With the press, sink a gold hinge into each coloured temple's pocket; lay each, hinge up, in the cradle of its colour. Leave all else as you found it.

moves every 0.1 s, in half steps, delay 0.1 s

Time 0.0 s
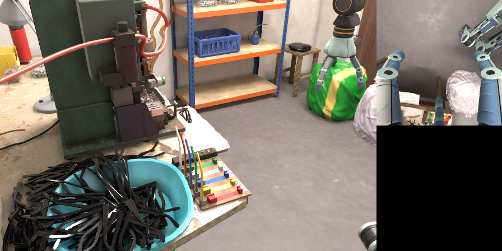C529 R622607509500600500512500401142t500418647i571541647m429541647e669496455

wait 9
Rt500501500i499499500m501499500
Rt500503500i495497501m505497501
Rt500521506i480488506m520488506
Rt500530507i480488505m520488505
Rt500530506i479488504m521488504
Rt500528501i479488501m521488501
Rt500520499i479489499m521489499
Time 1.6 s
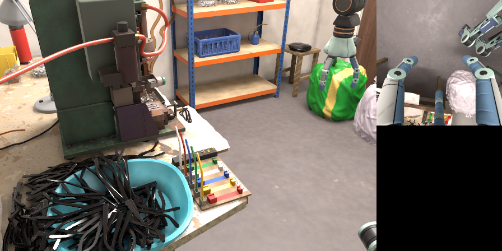C529 R622607509500600500512500401096t500447654i550529652m450529652e669496455

Rt500515498i480489498m520489498
Rt500512496i482490497m518490497
Rt500512494i485491497m515491497
Rt500509495i486492497m514492497
Rt500505497i487492497m513492497
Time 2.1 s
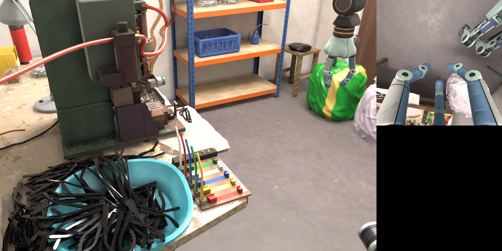C529 R622607509500600500512500401034t500474650i522513650m478513650e669496455

hold
hold
B501499500
B502496501
B503494502
